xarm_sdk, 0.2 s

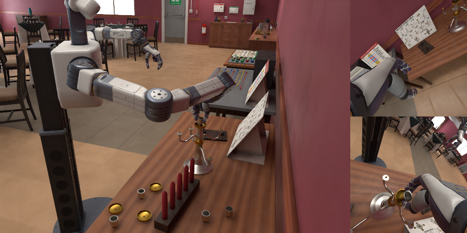R 573 -206 263, 0 1 -100, -52 86 1, 27, tips 15 25 124, 24 67 126, 6 68 126, -10 40 66, -21 39 60. L 430 400 373, 0 0 -100, -91 42 0, 55, tips 15 -12 125, 24 -82 125, 6 -82 126, -10 -40 66, -21 -39 59. Base. Camera 223 -1291 769, 19 90 -40, 98 -20 2
right.set_servo_cartesian([573.0, -206.1, 263.5, 179.6, 0.3, -148.8])
right.set_gripper_position(243)
right.move_thumb(15.0, 24.9, 124.4)
right.move_index(23.8, 66.9, 125.7)
right.move_middle(5.8, 67.9, 125.5)
right.move_ring(-9.8, 39.9, 65.7)
right.move_little(-21.3, 39.2, 59.7)
left.set_servo_cartesian([429.9, 400.3, 372.6, 179.9, 0.1, -115.1])
left.set_gripper_position(489)
left.move_thumb(14.7, -12.1, 124.7)
left.move_index(24.1, -82.2, 125.4)
left.move_middle(6.4, -82.4, 125.6)
left.move_ring(-10.2, -40.4, 66.0)
left.move_little(-21.2, -39.4, 59.2)
base.move(0.0, 0.0, 0.0)

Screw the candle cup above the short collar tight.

right.set_servo_cartesian([572.1, -207.7, 263.4, 180.1, 0.1, -155.4])
right.set_gripper_position(90)
right.move_thumb(15.5, 31.8, 123.4)
right.move_index(23.3, 63.1, 124.7)
right.move_middle(5.8, 64.0, 124.5)
right.move_ring(-9.8, 39.8, 65.3)
right.move_little(-21.2, 39.2, 59.4)
left.set_servo_cartesian([429.3, 399.6, 373.1, 180.0, 0.1, -115.1])
left.set_gripper_position(490)
left.move_thumb(14.6, -12.1, 124.8)
left.move_ring(-10.3, -40.3, 66.0)
left.move_little(-21.6, -39.4, 58.5)
